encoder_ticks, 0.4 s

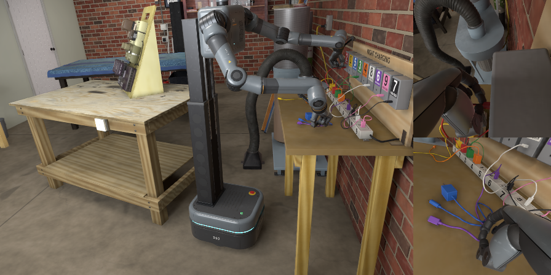R joints 24 25 -24 72 68 -68 -34, 550 -150 885, -30 16 -94, 60 80 -6, 0, tips 18 45 108, 25 57 109, 6 45 64, -14 43 56. L joints 43 48 -32 49 38 -88 141, 627 567 1025, 39 -4 -92, 66 -69 31, 0, tips 15 -41 106, 24 -53 110, 6 -44 67, -13 -42 60. Torso joints 838. Base. Camera 653 -1568 1438, -40 83 -39, 91 41 -8
2325,2337,1771,2869,2818,1275,1656,0,18,45,108,25,57,109,6,45,64,-14,43,56,2535,2594,1683,2611,2482,1045,3652,0,15,-41,106,24,-53,110,6,-44,67,-13,-42,60,838,0,0,2048

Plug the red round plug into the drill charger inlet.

2326,2336,1771,2869,2818,1275,1656,0,21,61,97,24,42,99,6,45,64,-13,42,57,2592,2561,1655,2513,2484,1083,3622,0,20,-53,99,23,-35,97,6,-45,66,-13,-42,59,838,0,0,2048
